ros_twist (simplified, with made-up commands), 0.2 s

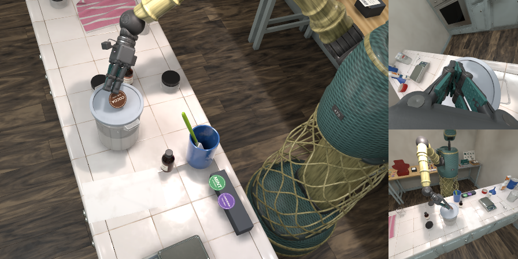R 941 -352 285, 55 60 -58, 13 -74 -66, 0. Camera 1169 493 1359, -33 -46 -83, -90 42 12

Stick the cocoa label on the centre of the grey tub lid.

twist: {linear: {x: 0.001, y: -0.008, z: -0.057}, angular: {x: -0.33, y: -0.03, z: 0.00}}
gripper: {position: 0.000}
